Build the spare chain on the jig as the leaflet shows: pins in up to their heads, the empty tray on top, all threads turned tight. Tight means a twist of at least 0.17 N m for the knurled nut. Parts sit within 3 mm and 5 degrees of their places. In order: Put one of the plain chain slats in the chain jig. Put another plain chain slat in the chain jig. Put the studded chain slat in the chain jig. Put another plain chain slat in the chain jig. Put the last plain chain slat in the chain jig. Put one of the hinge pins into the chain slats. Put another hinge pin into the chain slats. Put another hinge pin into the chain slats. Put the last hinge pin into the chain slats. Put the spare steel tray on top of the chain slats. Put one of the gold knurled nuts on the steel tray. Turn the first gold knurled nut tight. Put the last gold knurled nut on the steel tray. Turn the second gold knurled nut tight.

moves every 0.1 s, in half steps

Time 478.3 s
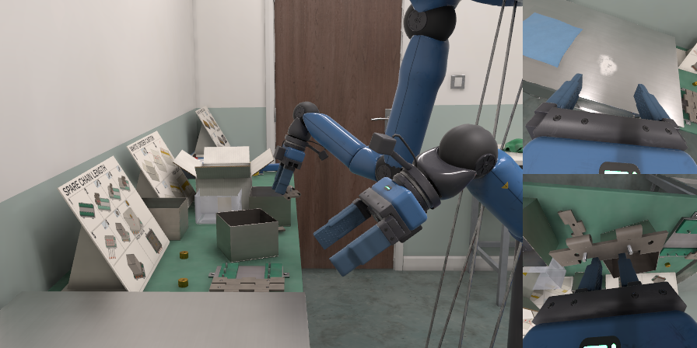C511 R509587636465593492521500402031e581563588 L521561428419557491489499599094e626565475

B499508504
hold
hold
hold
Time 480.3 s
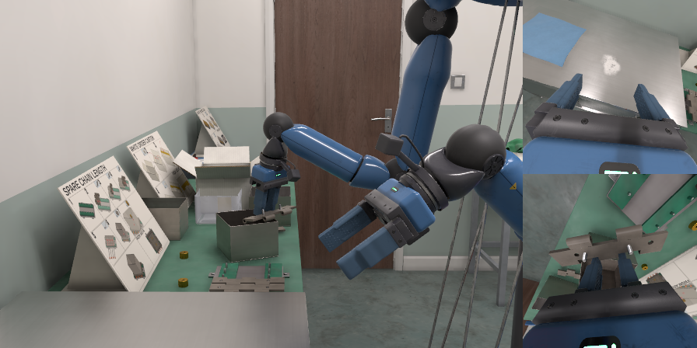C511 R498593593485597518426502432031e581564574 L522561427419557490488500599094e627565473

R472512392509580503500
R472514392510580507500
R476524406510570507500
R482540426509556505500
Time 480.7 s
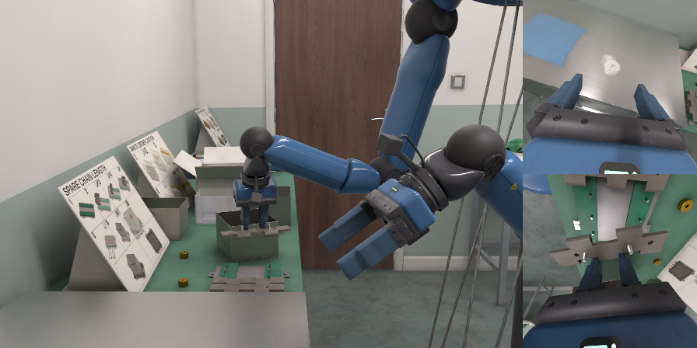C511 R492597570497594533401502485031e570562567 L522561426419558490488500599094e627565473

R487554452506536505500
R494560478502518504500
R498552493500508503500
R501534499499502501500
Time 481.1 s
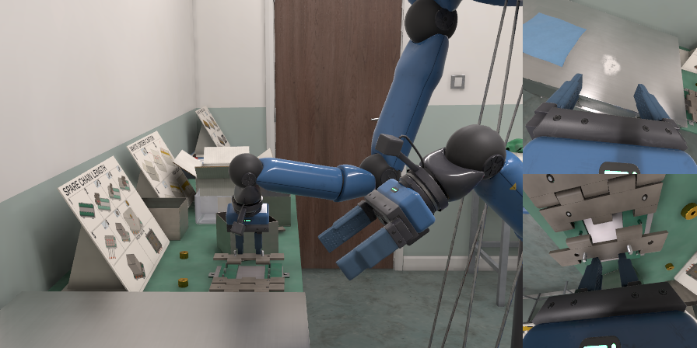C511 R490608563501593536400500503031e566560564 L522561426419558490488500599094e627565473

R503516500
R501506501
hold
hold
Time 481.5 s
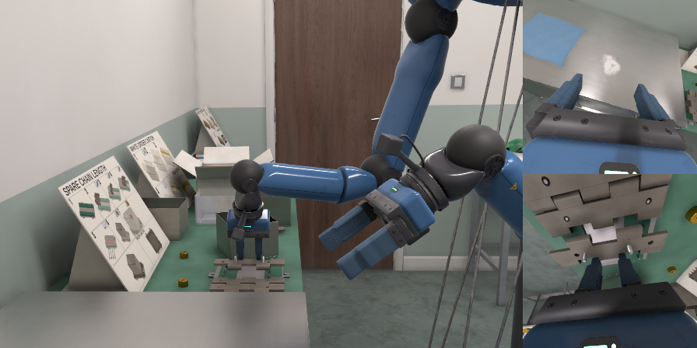C511 R490611563501593536400500503031e567561564 L522561426419557490488500599094e627565473

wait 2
R500498500
R500498497
hold
R500498500
hold
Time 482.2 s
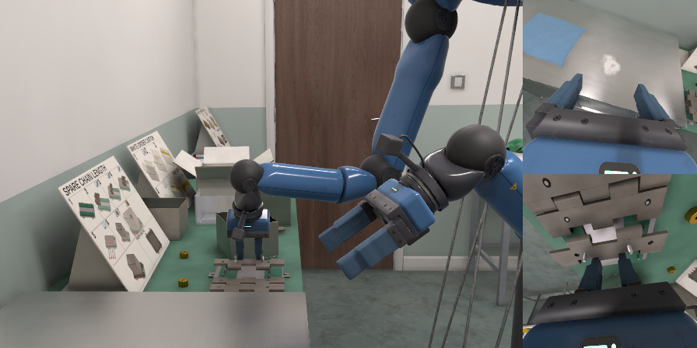C511 R490611563501593536400500503031e567561564 L522561426419557490488500599094e627565473

hold
R500504500
R501508499
R501514499
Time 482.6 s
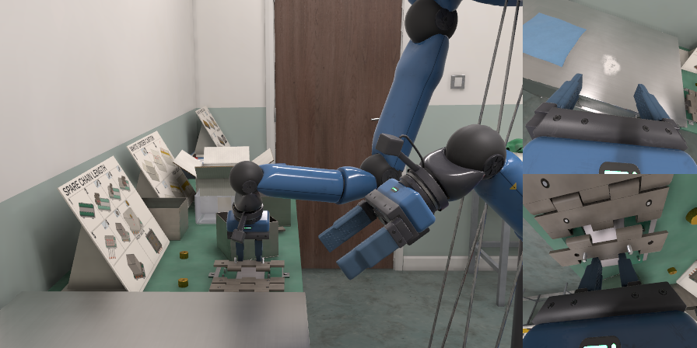C511 R490612563501593536400500503031e567561564 L522561427419557490488500599094e627565473

R501518499
R501520499
R500520500
R500518500
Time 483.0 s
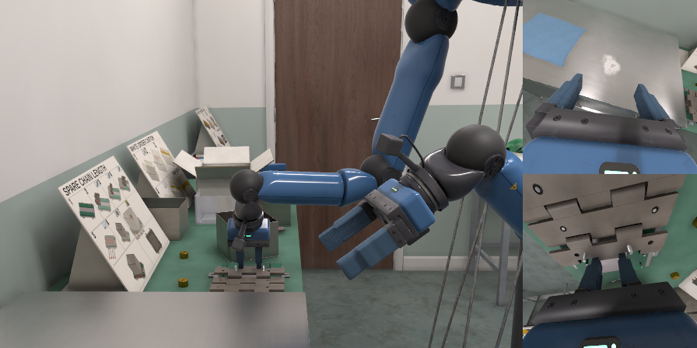C511 R490617563501593536400500503031e567561564 L522561426419557490488500599094e627565473

R500514500
R500508500
R500504500
hold
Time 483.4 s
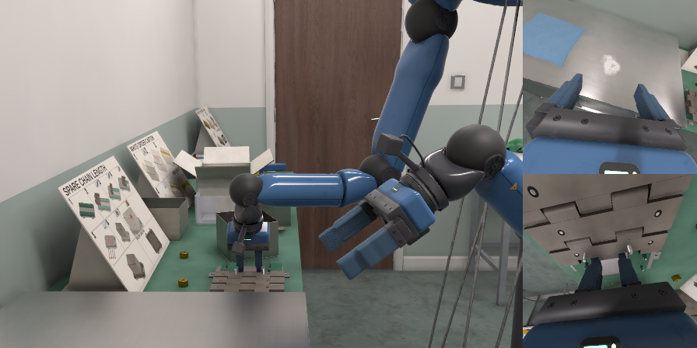C511 R490619563501593536400500503031e566560564 L522561426419557490488500599094e627565473

hold
R500502500501500501513
hold
hold
hold
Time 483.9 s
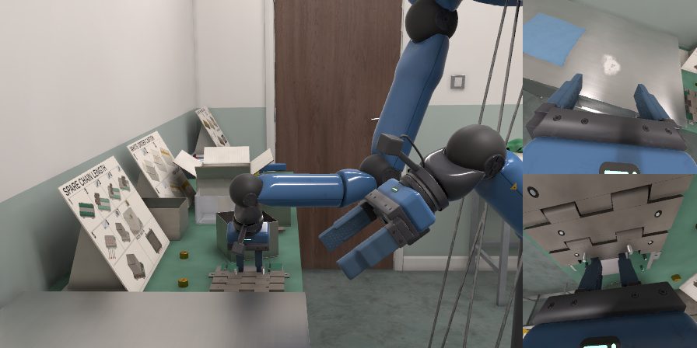C511 R490619563501593536400500503031e566560564 L522561427419557490488500599094e627565473

hold
hold
R500494500
R501484499
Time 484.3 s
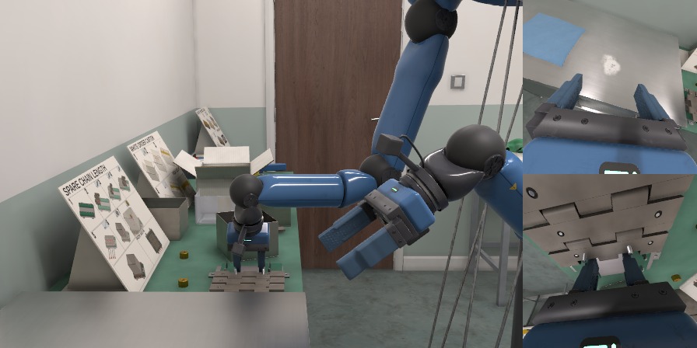C511 R490619563501593536400500503044e567560564 L522561426419558490488500599094e627565473

R503468500
R501448501
R500432508499500499504
R499424518
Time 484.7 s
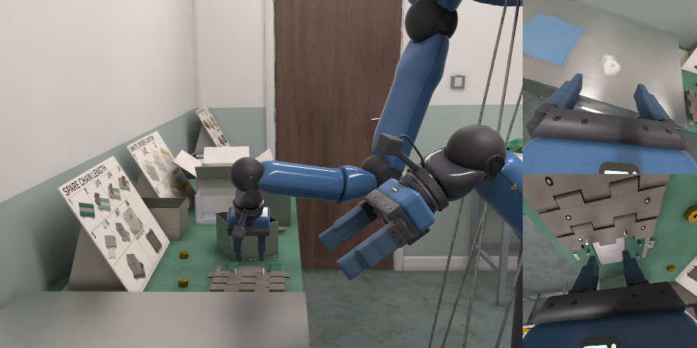C511 R490608563501593536400500503044e567561564 L522561426419557490488500599094e627565473

R500426538496498502500
R501436564493494504500
R501448586492492506500
R502460600493492504500
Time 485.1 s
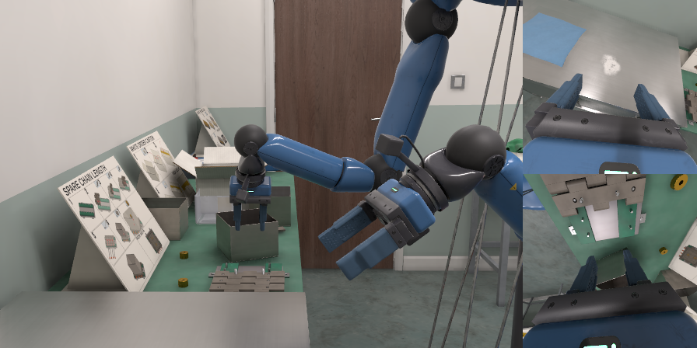C511 R490593576496595531400496499048e568561568 L522561426419557491488500599094e627565473

R501474608492492500500
R502486612493494496500
R504492613493494493500
R504498613491494492500
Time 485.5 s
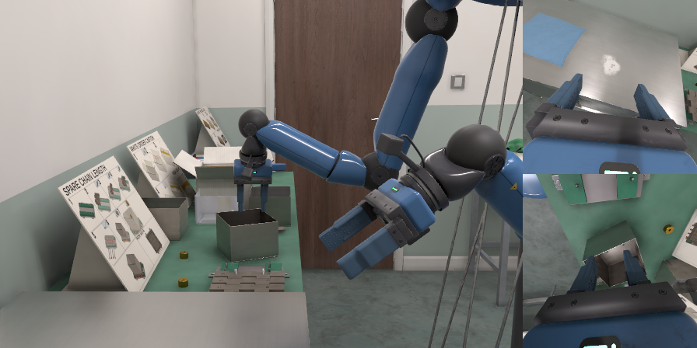C511 R491589601497597524400498494048e567561576 L522561427419557490488500599094e627565473

R504500613490494493500
R504500613489494495500
R504500613490494496500
R504504613491494497500
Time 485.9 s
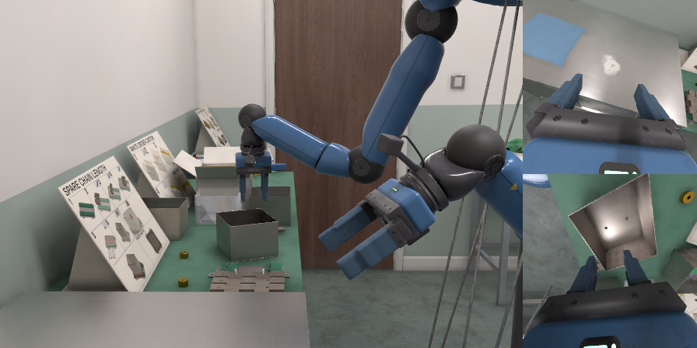C511 R492590626500599515401502489048e561558587 L522561427419557491488500599094e627565473

R504516607490494499500
R502532600490494499500
R500548593492492500500
R501564586492492500500
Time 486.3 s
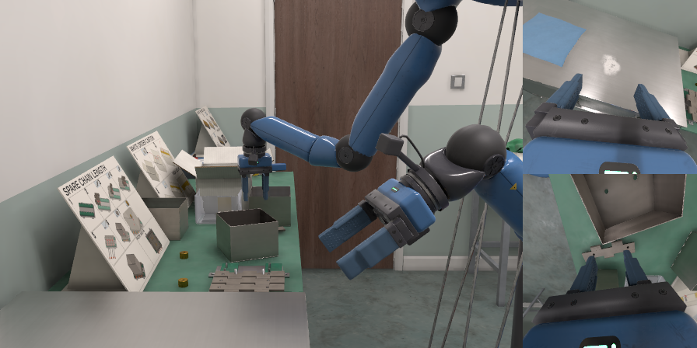C511 R493597649500600506401502483048e556552599 L522561427419557490488500599094e627565473

R502570573492494500500
R502568559493496502500
R500554541496496502500
R499534521
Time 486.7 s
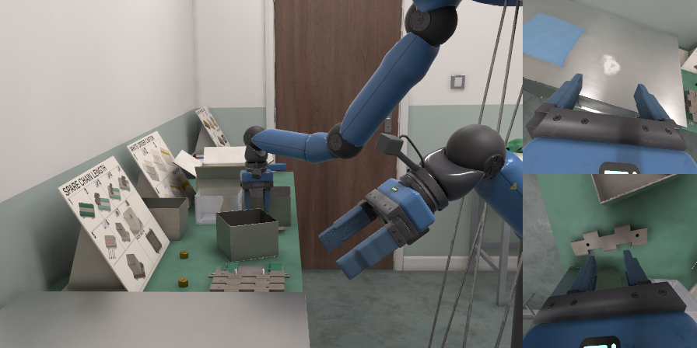C511 R494611663500600500402500479048e553546610 L522561427419557490488500599094e627565473

R499518507
hold
R500500500500500500500
hold
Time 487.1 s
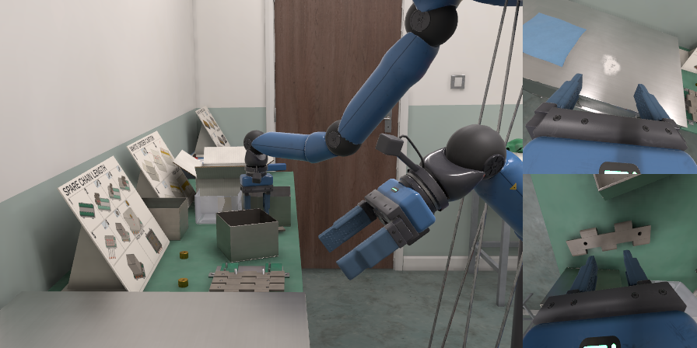C511 R493613664500600500402500479048e552545611 L522561426419557490488500599094e627565473

hold
R499506501
R499516501
R500526500
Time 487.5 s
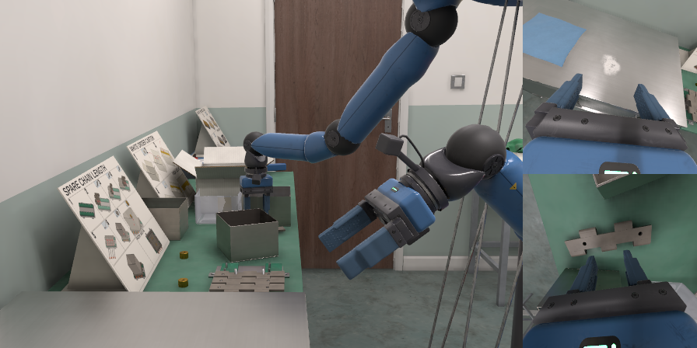C511 R493615665500600500402500479048e552544611 L522561427419557490488500599094e627565473

R501536501
R501538501
R499532501
R499522501
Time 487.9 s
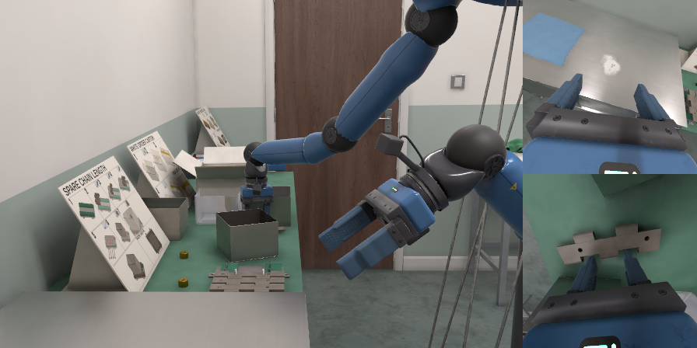C511 R493623665500600500402500479048e550542613 L522561427419557490488500599094e627565473

R500512500
hold
hold
R501500499499500501460
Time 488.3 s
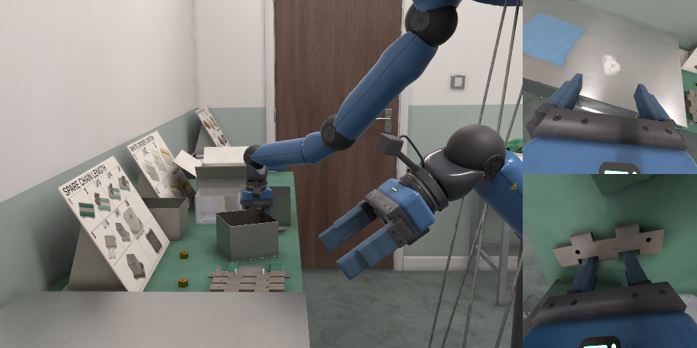C511 R493625665500600500402500479048e549542613 L522561427419557490488500599094e627565473

R500500500499500501460
R500500500500500500460
hold
R500500500500500500466
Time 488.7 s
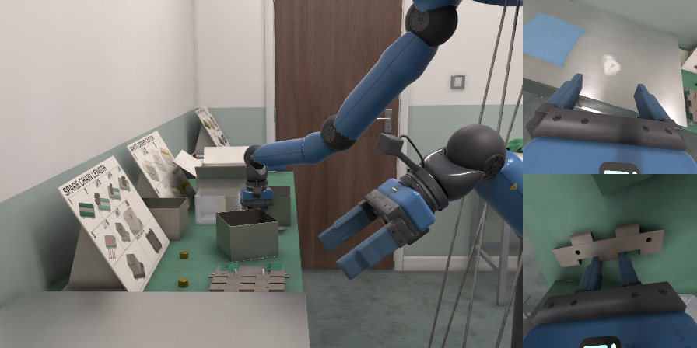C511 R493625665500600500402500479031e550542613 L522561427419557490488500599094e627565473

hold
hold
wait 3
R500492500
R501480499
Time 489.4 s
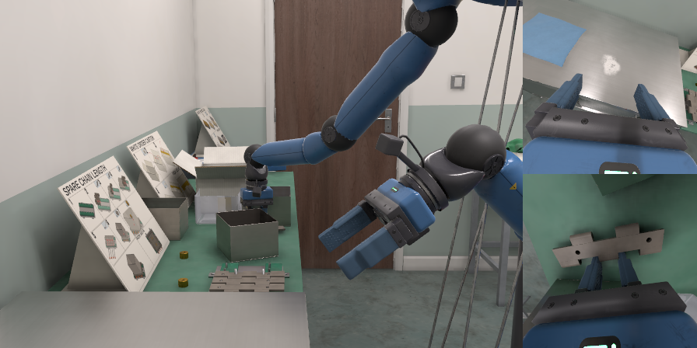C511 R493624665500600500402500479031e550542613 L522561427419557490488500599094e627565473

R500462500
R500446500
R501426499
R503416494
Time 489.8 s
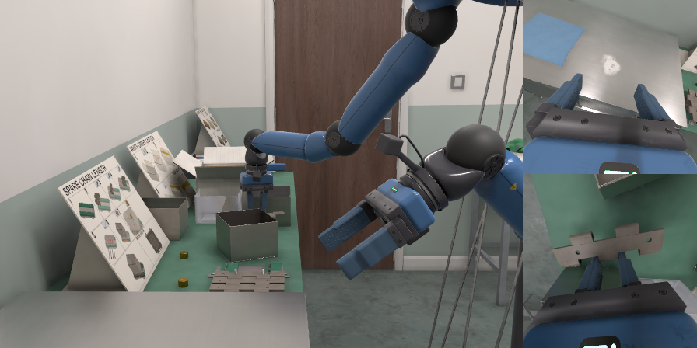C511 R493612665499600500402499479031e552545611 L522561427419557490488500599094e627565473

R501412484499502499500
R499414469499504499500
R497416448500504500500
R496422431501506501500
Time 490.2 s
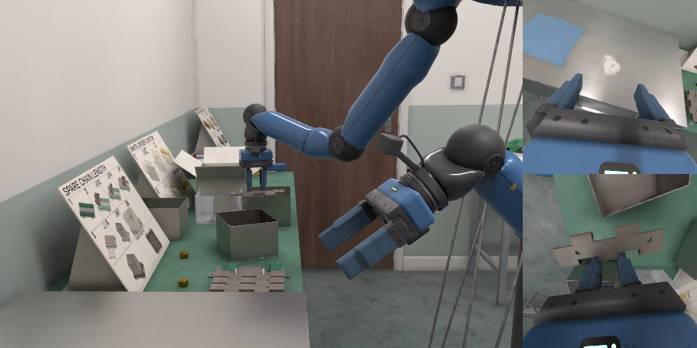C511 R493591656499600501402499482031e554548607 L522561427419557490488500599094e627565473

R496430417506506508500
R494440410512506519500
R493458403511508521500
R492474394505508518500
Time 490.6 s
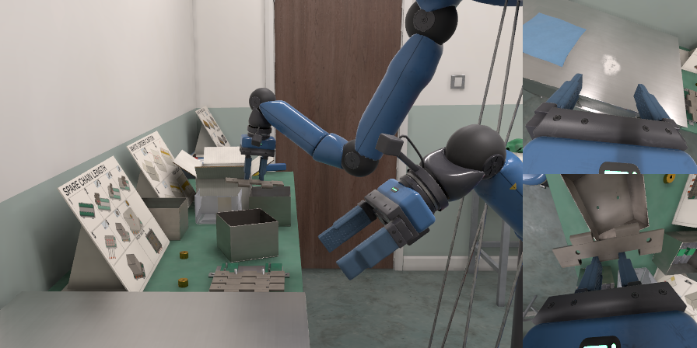C511 R491579635486599509402487487031e560555594 L522561426419557490488500599094e627565473

R494488390500506514500
R493496387498506511500
R493500381495506509500
R495504383492506506500
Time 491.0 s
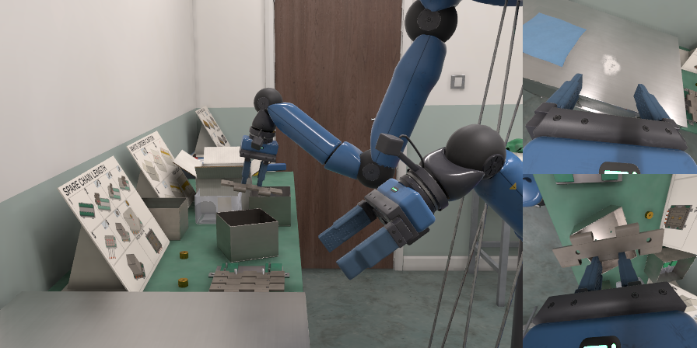C511 R490578610479597508402479492031e567560583 L522561427419558490488500599094e627565473

R496518390492506500500
R498534397490506493500
R501554408490506485500
R504574419489506476500
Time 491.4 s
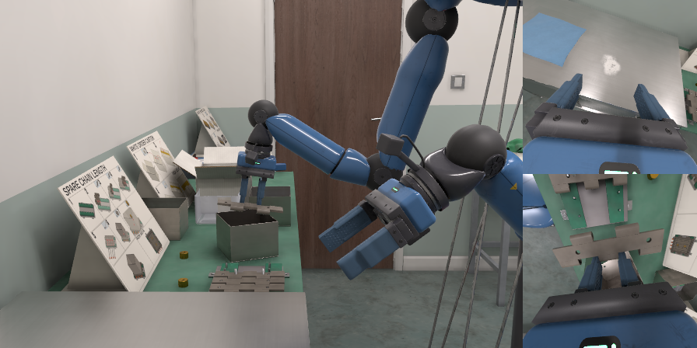C511 R490588588487599503401487498031e570562576 L522561426419557490488500599094e627565473

R503586426492506476500
R501590432495506479500
R501582443497506489500
R501568455500504497500
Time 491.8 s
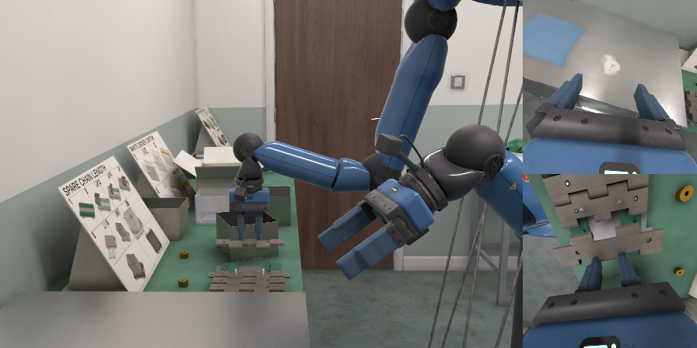C511 R490607574500600500400500503031e569562573 L522561427419558490488500599094e627565473

R502550472500502500500
R501530487499502501500
R501512496
hold
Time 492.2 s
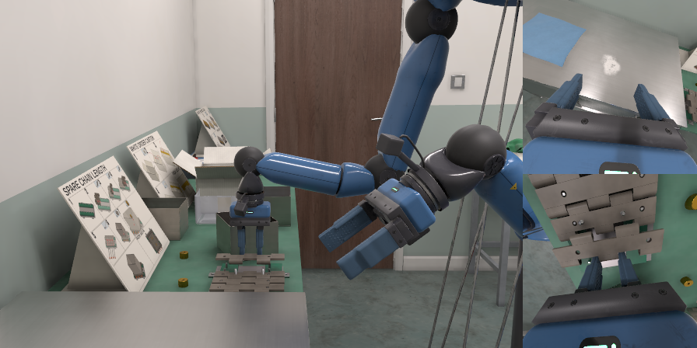C511 R491612572500600500400500504031e570562572 L522561427419557490488500599094e627565473

hold
hold
R499502499
R499508499
R500514500
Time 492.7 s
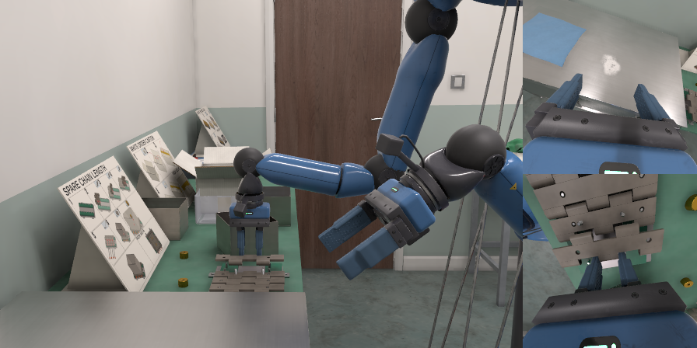C511 R490613571500600500400500504031e570562572 L522561426419557490488500599094e627565473

R500518500501498501500
R500518500
R501518499
R500516500
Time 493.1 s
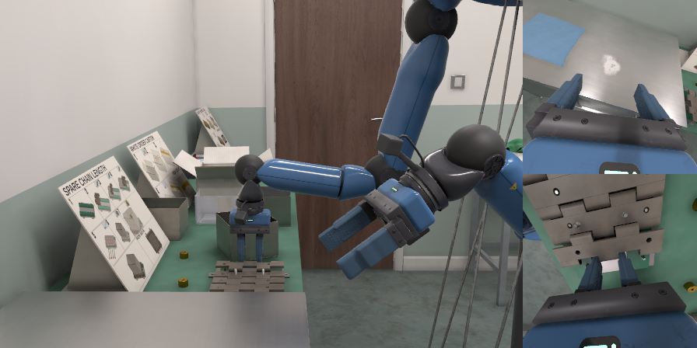C511 R490618571499600501400499503031e571562572 L522561427419557490488500599094e627565473

R500514500
R501512501
hold
hold
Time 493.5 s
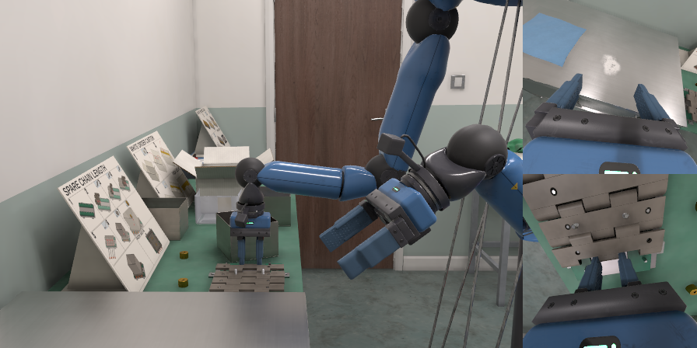C511 R490619571499600499400499503031e571562572 L522561426419557490488500599094e627565473

R501508501
hold
hold
R500502500
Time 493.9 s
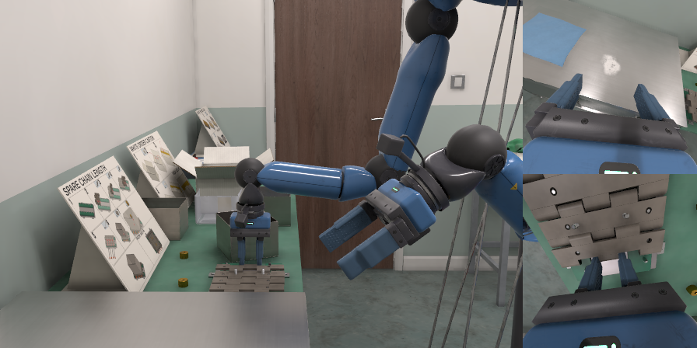C511 R490619571499600499400499503031e571562572 L522561426419557490488500599094e627565473

R500496500
R500486500
R500476500
R500478500
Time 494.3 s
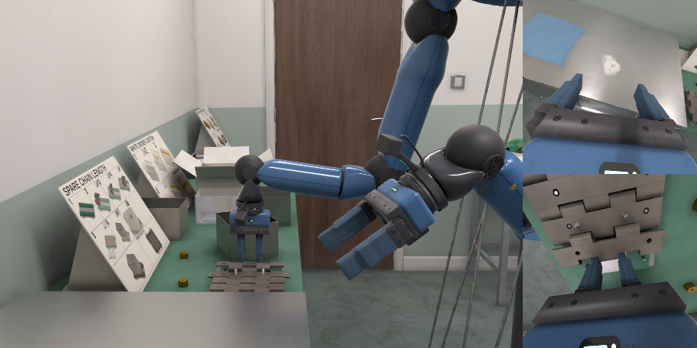C511 R490617571499600501400499503031e571562572 L522561427419558490488500599094e627565473

R500486500
R500492500
hold
hold
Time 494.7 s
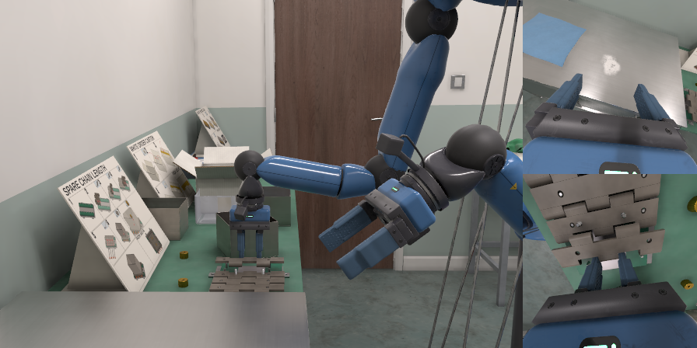C511 R490615571499600501400499503031e571562572 L522561426419557490488500599094e627565473

hold
R501502501503500500500
R501502501507500498500
R501506501508502500500
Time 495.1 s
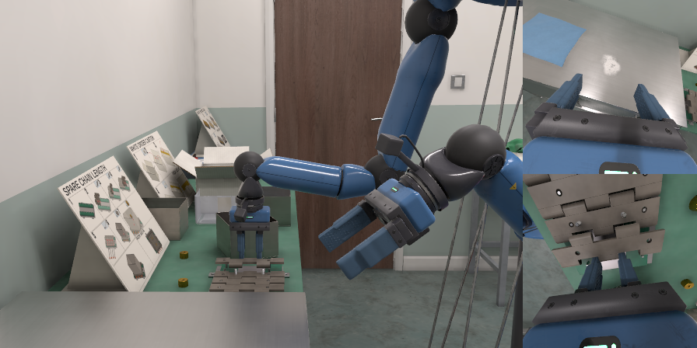C511 R490615571500600503400500503031e570562571 L522561427419557490488500599094e627565473

R501510501508502500500
R503514500
R500514500503500500500
R501514501
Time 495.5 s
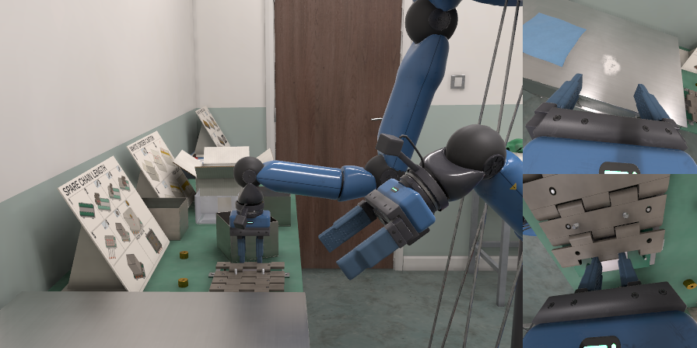C511 R491618571500600508400500504031e570562571 L522561426419557490488500599094e627565473

R501512501
R500508500
R500504500
hold
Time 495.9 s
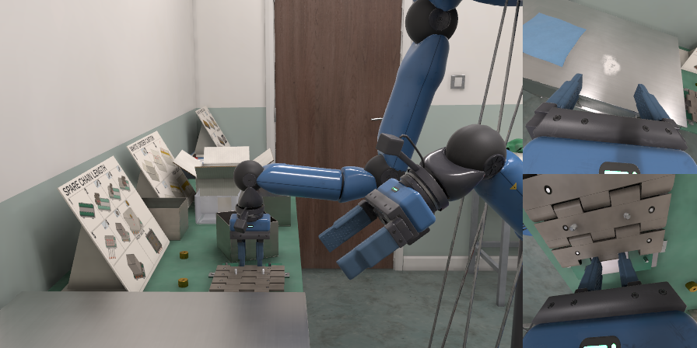C511 R491620571500600508400500504031e570562571 L522561426419557490488500599094e627565473

hold
R500502500500500500513
hold
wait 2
R500502500
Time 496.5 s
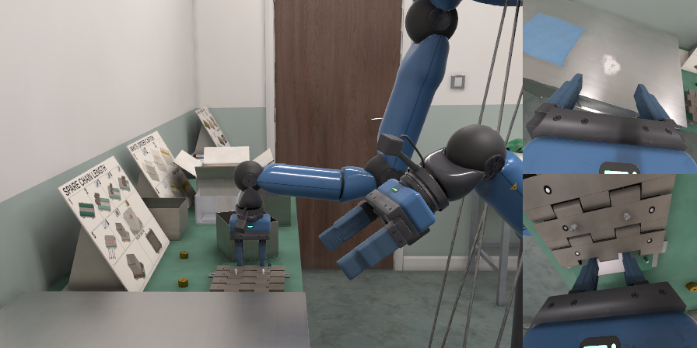C511 R491620571500600508400500504044e570562571 L522561426419557490488500599094e627565473

hold
R501494501
R501484501
R500464500500500503504
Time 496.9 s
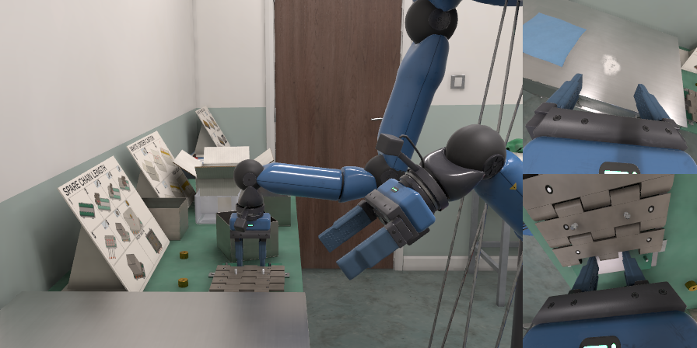C511 R491619572500600508400500504044e571562571 L522561426419557490488500599094e627565473

R497438500500500508500
R496414499501498517500
R494396500501498525500
R492382500501498531500
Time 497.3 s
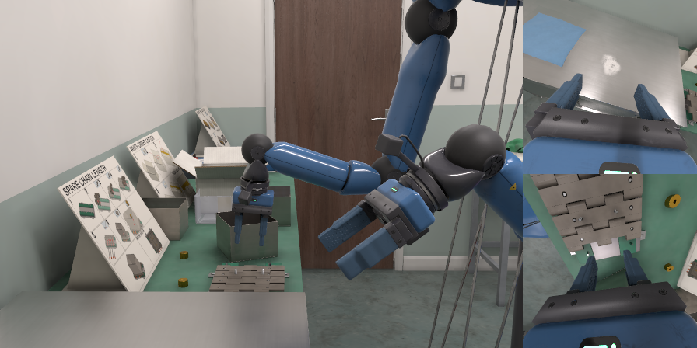C511 R490600572487599508401487503048e574563571 L522561426419557490488500599094e627565473

R492376500500496533500
R493382499500496533500
R492396500500498530500
R494420500499498524500
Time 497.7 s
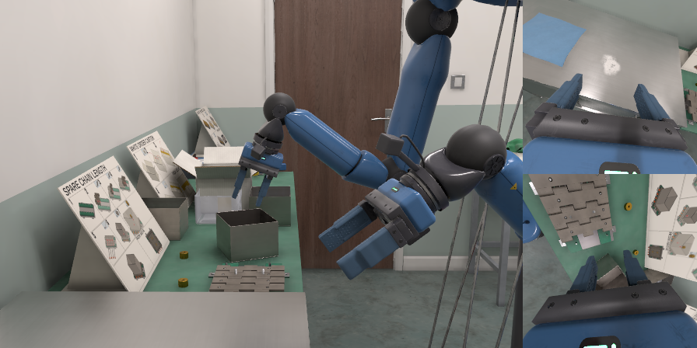C511 R488575572463593507407463501048e577564571 L522561426419557490488500599094e627565473

R494446500501500517500
R497470500500500508500
hold
hold
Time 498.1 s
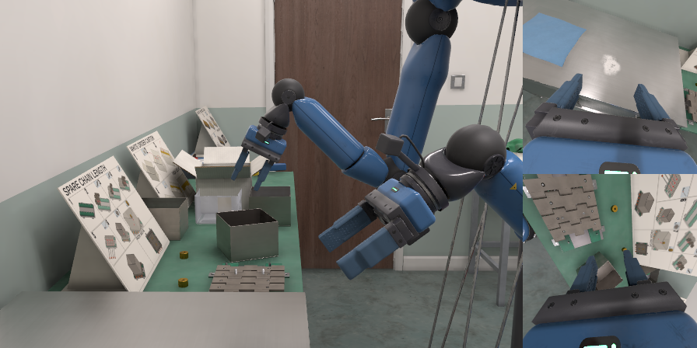C511 R487567572456589507410456500048e576563571 L522561426419557490488500599094e627565473

hold
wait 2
B500498500
B500494500
B500489500
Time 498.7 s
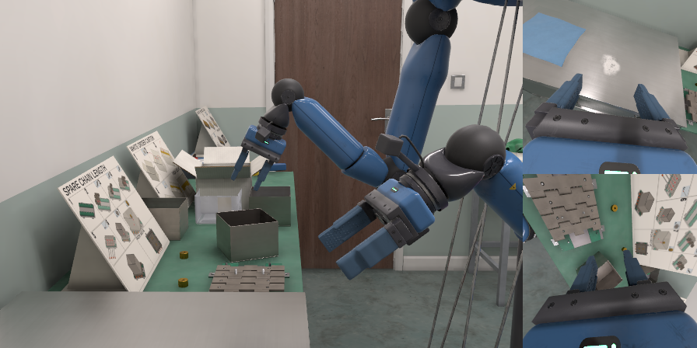C511 R487567572456589507410456500048e576563572 L522561427419557491488500599094e627565474

R499500504 B500484500
B501480500
B501476500
B501472500
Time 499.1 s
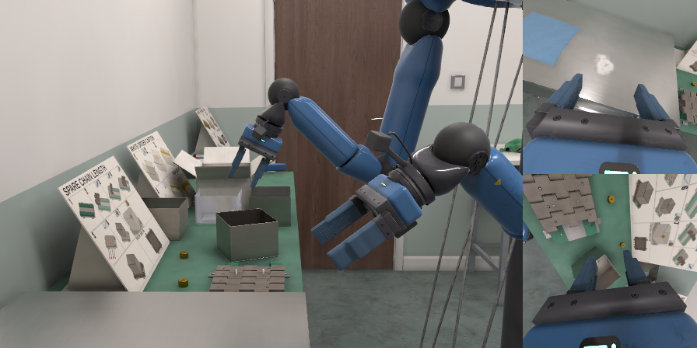C511 R485567581456589507410456500048e574563580 L519561436419557491488500599094e625565482

B500468500
B501464499
B501460499
B501457500
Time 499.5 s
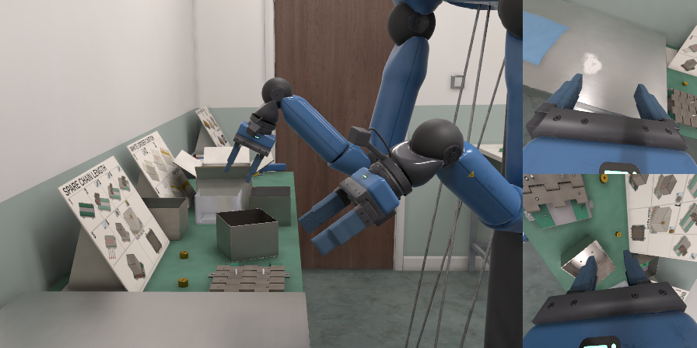C511 R481567596456589508410456500048e570563596 L515561451419557491488500599094e620565498

B501454500
B501451499
B501448499
B501446500
